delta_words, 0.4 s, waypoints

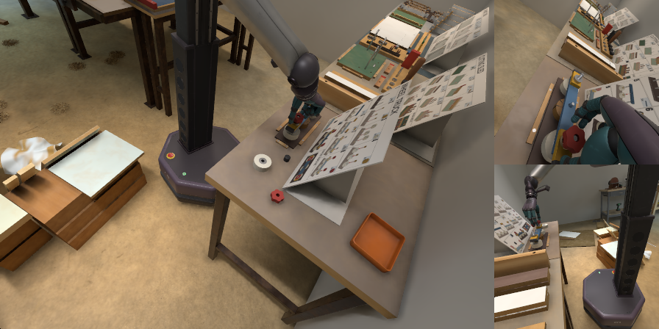R 255 492 606, -1 100 0, 76 1 65, 51, tips 15 14 125, 24 80 126, 6 80 126, -10 40 66, -22 39 59. Base. Camera 1412, 13 78 61, 99 -17 0

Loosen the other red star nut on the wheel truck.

R right 1 away 3 cw 55 tipright 1 open 1t500500500i500501500m500500500l500500500 B500500500
